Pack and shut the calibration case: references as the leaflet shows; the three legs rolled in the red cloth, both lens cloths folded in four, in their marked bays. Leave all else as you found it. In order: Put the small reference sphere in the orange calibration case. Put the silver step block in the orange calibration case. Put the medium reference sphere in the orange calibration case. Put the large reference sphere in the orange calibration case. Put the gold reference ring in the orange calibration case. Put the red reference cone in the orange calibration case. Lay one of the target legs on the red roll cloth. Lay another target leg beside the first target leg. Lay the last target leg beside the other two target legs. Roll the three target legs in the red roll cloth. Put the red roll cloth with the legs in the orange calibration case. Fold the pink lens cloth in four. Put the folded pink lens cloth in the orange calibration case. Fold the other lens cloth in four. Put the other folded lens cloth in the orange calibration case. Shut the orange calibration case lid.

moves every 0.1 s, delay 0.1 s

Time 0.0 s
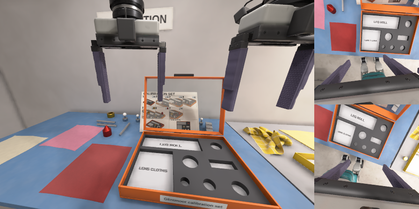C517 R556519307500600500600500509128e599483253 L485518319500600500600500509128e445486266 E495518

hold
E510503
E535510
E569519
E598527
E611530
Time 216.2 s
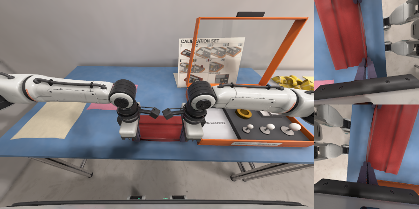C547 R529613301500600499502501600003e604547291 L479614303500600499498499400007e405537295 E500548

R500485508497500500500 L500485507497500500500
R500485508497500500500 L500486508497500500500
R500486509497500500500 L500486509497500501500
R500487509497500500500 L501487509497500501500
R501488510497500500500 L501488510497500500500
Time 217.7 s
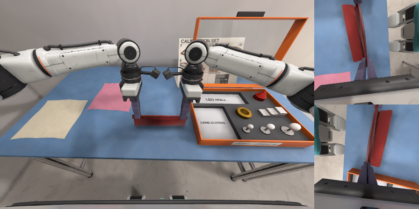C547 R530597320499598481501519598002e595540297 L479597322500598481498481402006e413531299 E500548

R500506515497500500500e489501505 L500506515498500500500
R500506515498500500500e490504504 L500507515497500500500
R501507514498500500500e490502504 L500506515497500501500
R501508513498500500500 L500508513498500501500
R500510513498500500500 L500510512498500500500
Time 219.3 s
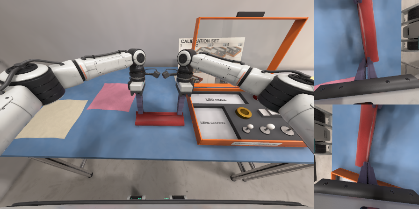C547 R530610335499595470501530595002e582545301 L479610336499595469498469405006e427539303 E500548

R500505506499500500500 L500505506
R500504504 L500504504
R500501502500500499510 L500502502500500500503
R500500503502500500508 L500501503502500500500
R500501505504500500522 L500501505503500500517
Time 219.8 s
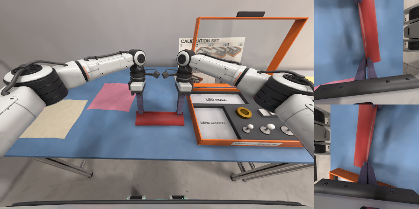C547 R530611337500595469501531595002e580545302 L479611338500595469499469405006e429540303 E500548

R500501506505500500500 L500500507504500500500
R501500507505500500500 L500500507505500500500
L500500504
R500500502501500500503 L500500502501500500503
R500501502501500500500 L500500502501500500500
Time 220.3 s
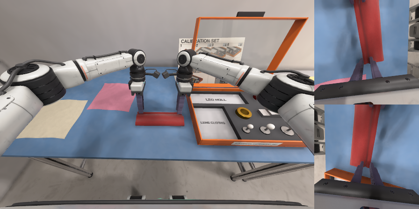C547 R530612340499597476501524597024e582545301 L479612341500597476498476403023e428539303 E500548

R500502503502500500503 L500501503502500500503
R500503505503500500500 L500503505503500500500
R500504507503500500500 L500505507503500500500
R500506508504500500500 L500506508504500500500
R500506508505500500500 L501506509505500500500
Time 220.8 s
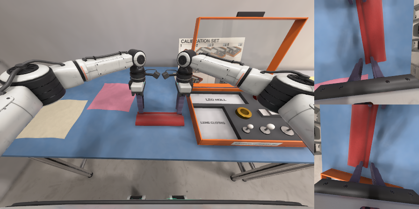C547 R530613342499598480501520598030e582545301 L479613343499598480498480402029e428540303 E500548

R500505509505500500500 L501505509505500499500
R500503510504500500500 L500503509504500500500e500497500
R500500510504500500500 L500500510504500500500
R500497509504500500500 L500497509504500500500
R500494507504500500500 L500494507504500500500
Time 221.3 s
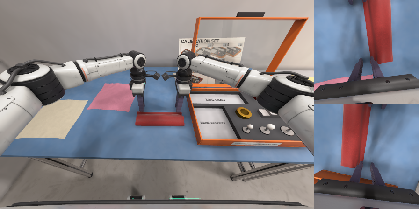C547 R530615347500599488501512599030e582546301 L480615348500599488498488401029e428539303 E500548

R500491504503500500500 L500491504503500500500
R500490501503500500500 L500491501503500500500
R500491500503500500500 L500491500503500500500
R500491499503500500500e506493499 L500491499503500500500
R500491498503500500500e506493499 L500491498503500500500
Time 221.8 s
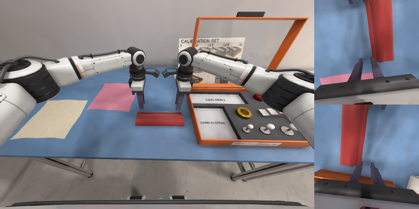C547 R530611349500600494501506600030e584543301 L480611350500600494498494400029e425537303 E500548

R500492498503500500500e507494498 L500491498503500500500
R500493498502500500500 L500492498502500499500
R500494499501500500500 L500495499502500499500
R500496499501500500500 L500496500
R500498499
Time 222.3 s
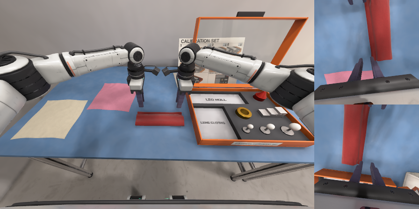C547 R530606348500600499501501600030e587540300 L480606349500600500498500400029e421534302 E500548

hold
hold
hold
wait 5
R498499499500500500504 L496498500500503500504
R497499497500500500512 L492497499500507500512
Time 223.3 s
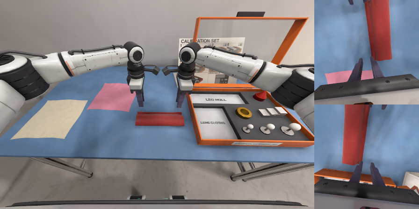C547 R530606348500600500501500600030e588540300 L480606349500600500498500400029e421534302 E500548

R494497495 L487495499500510500500
R493497493500500500522 L483493500500513500522
R491496492 L481492500500516500500e487493496
R491496491500500500517 L479492499500517501510
R490496491 L479491499500517500500
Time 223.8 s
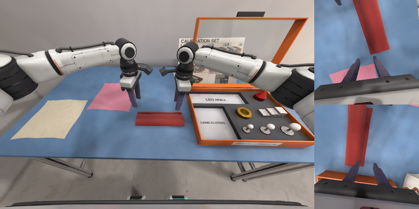C547 R527604345500600500501500600052e587540300 L472603349500600500477500403051e415532300 E500548

R490496490500500500507 L479491499500518500509
R490497491 L478492499500518500500
R490498491500500500504 L479493500500518500509
R489499491 L479495500500517500500
R489500492500500500503 L480497500500517500508
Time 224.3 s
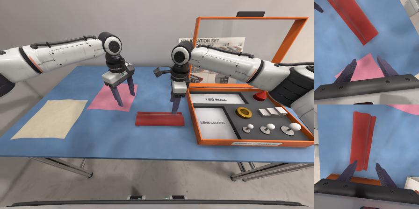C547 R521602340500600500501500600073e585539301 L460598349500600500445500416080e406530296 E500548

R489500492 L481498500500518500500
R488500492500500500503 L481500501499518501508
R488501492 L482501501500517501500e492497495
R489502492499500500503 L482503501500517500508
R489501492e493497502 L482503502500518500500
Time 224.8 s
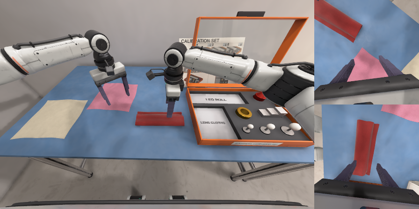C547 R515602335500600501501499600079e582539302 L450597349500600500421500439096e400530293 E500548

R488501492 L482504502500518500508
R488501492 L482505501500518500500
R489502493500500500504 L482505501500518500507
R489504494 L483504502500517500500
R490506493 L483504502500517500506
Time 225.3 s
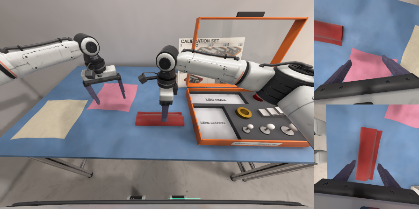C547 R508603331500600500502500600086e578539303 L440600350500600500405500470119e395531289 E500548

R492508495 L484504501500516500500
R495509498 L485504501500514500503
R497508499 L489503501500511500500
R498507499 L492502501500508501500
R499510500
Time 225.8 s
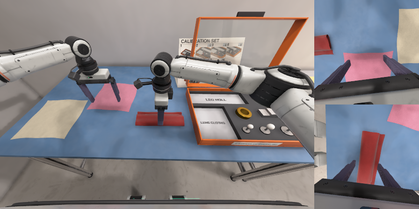C547 R505608329500600500501500600086e575542303 L432602350501600500400501498128e391533287 E500548

R500515500 L499500500500501500500
R500517500
R500515500
R500509500
hold
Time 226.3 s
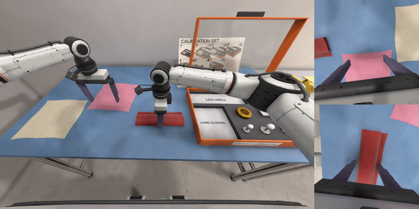C547 R504615329500600500501500600086e575546303 L430602350500600500400500502128e391533287 E500548

hold
R500500500
R500500500500500500495
hold
R500501501
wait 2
R500500500500500500495
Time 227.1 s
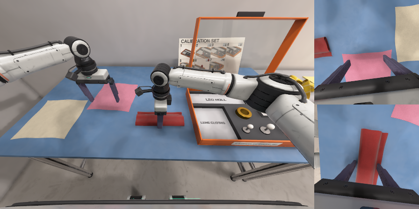C547 R504616329500600500501500600081e575546303 L431602350500600500400500502128e391533287 E500548

hold
R500500500500500500495
hold
R500500500500500500495
hold
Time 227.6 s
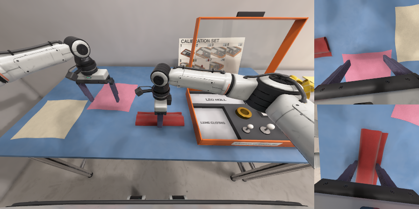C547 R504616329500600500501500600066e575546303 L431602350500600500400500502128e391533287 E500548

R500500500500500500497
hold
hold
R500500500500500500495
hold
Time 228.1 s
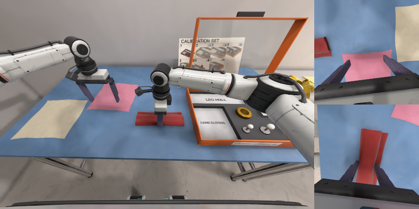C547 R504616329500600500501500600058e575546303 L431602350500600500400500502128e391533287 E500548

R500500500500500500496
hold
R500500500500500500495
hold
R500500500500500500495
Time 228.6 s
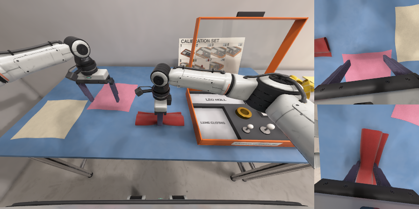C547 R504616329500600500501500600050e575546303 L431602350500600500400500502128e391533287 E500548

hold
R501501501501500500495
hold
R501502501500500500495
hold
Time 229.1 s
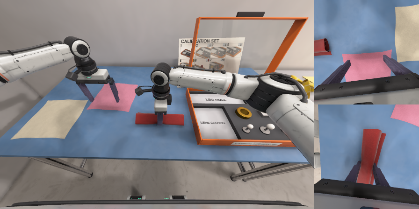C547 R504615329500600500501500600043e575546303 L431602351500600500400500502128e391533287 E500548

R500503500500500500495
hold
R501504501501500499495
hold
R500502500500501500495
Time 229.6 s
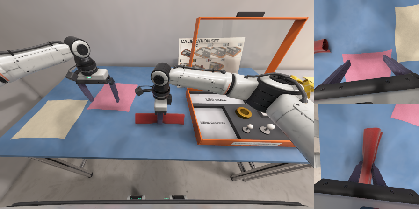C547 R504616329500600500501500600034e575546303 L431602351500600500400500502128e391533287 E500548

hold
R501501500500500500495
hold
R500501501501500500495
hold
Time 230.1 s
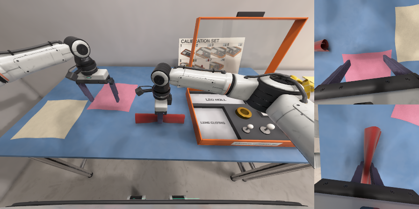C547 R504616329500600500502500600021e575546303 L431602351500600500400500502128e391533287 E500548

R500502500500500500495
hold
hold
hold
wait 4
R500499500
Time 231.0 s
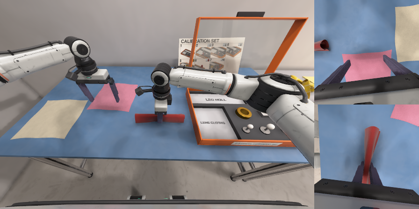C547 R504616329499600500502500600020e575546303 L431602351500600500400500502128e391533287 E500548

R500496500
R500493501500500500505
R500491500500500500505 L500500500
R500489500
R500488500
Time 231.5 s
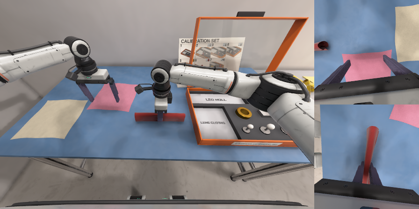C547 R504613329500600500502500600019e575545303 L431602350500600500400500502128e391533286 E500548

R500486500
R500486500
R500491500
hold
hold
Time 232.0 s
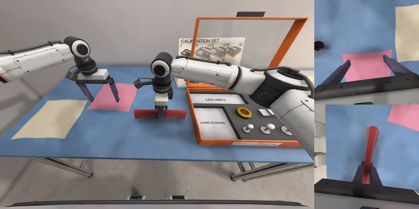C547 R505607329500600500502500600019e575542303 L431602351500600500400500502128e391533287 E500548

hold
hold
hold
hold
R500493501
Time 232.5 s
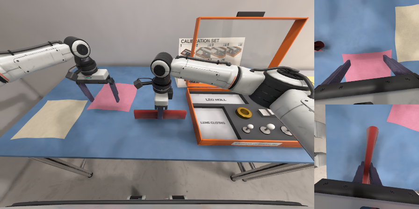C547 R504607329500600500502500600019e575542303 L431602350500600500400500502128e391533287 E500548

R501486502
R504480505e500487501
R509478509e504486500
R518482513501500500500e512490498
R527488517e519492496
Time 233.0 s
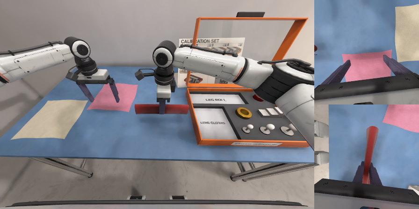C547 R507599332499600500502500600019e576538303 L431602350500600500400500502128e391533287 E500548

R531492519501500500500
R532494519501500499500
R531495519502500499500
R531495519
R531496519502500500500
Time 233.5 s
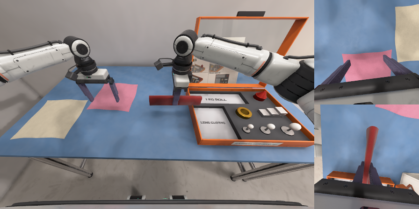C547 R522595341500600502501498600019e586535300 L431602350500600500400500502128e391533286 E500548

R532496519
R532496517
R533497515
R534497513
R534498512e515497492
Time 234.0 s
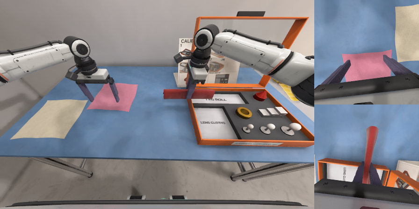C547 R542594352500600504501496600019e595535297 L431602350500600500400500502128e391533286 E500548

R535499510e515497492
R536499508e514498492
R536500506499500499500e512499493
R535499505e512499492
R536500504499500500500e513499491
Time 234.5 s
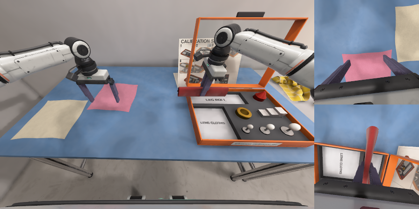C547 R562594356500600503501497600019e602535293 L430602350500600500400500502128e391533286 E500548

R536500504
R536501505499500500500
R536502505498500499500
R534506504497501499500
R531511503496501500500
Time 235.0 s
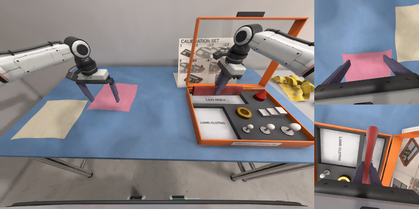C547 R582595359500600500501500600019e608535289 L431602350500600500400500502128e391533286 E500548

R524518502495500500500
R516521501494500499500
R508519500495500499500
R502514500
R500507500499500500500
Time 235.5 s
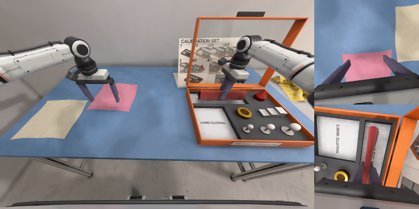C547 R591605360500600490502510599019e604539292 L431602350500600500400500502128e391533286 E500548

hold
hold
hold
hold
hold
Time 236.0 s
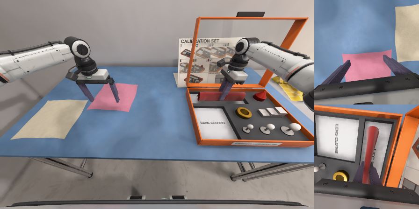C547 R591606360500599489502511599019e603540292 L430602350500600500400500502128e391533286 E500548

hold
R499499500
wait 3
R500502498498499500500
R500506497497499500500
R500508497498500500500
R500508497
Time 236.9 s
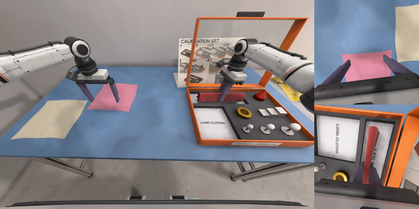C547 R591608359500599487501513599019e601540293 L431602350500600500400500502128e391533286 E500548

R500506498
R500504499
hold
hold
hold
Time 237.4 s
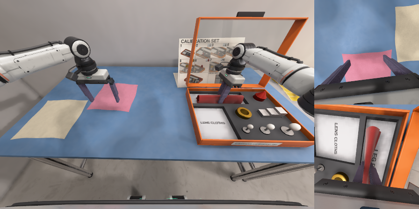C547 R591611358500599487501513599019e602542293 L431602350500600500400500502128e391533286 E500548

hold
R500500502500500500510
R500501504500500500512
R500501505
R500501505500500500518
R500501505
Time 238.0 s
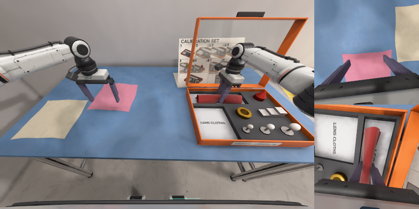C547 R591611360499599486501514599037e600542294 L431602351500600500400500502128e391533287 E500548

R500501505500500500506
R500501505
R500500504500500499506
R500500504501500499500
R501500505502500500506
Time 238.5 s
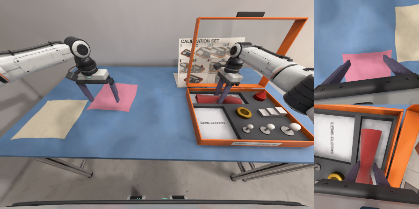C547 R591612362500599486501514599049e595542297 L431602350500600500400500502128e391533287 E500548

R501500505502500500500
R500500504502500500506
R500500504503500500500
R500501503
R500501502501500500500
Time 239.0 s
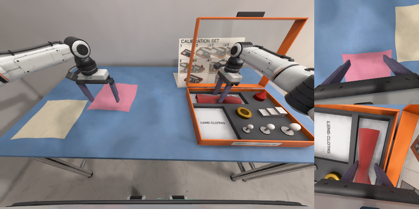C547 R591612365500600491501509600061e596542296 L431602351500600500400500502128e391533287 E500548

hold
R500500501
hold
hold
hold
R500495499501500500500 L500503500
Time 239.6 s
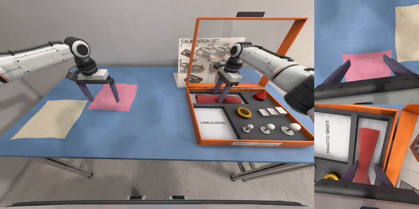C547 R591612365500600491501509600061e596542296 L431602351500600500400500502128e391533287 E500548

R500489497502500500500 L500506501500501500500
R500483497502500500500e514489492 L500509501
R500478497503500500497 L500511501500501500500
R500473497504500500500 L500513502500502500500
R499471496504501500495 L500515502
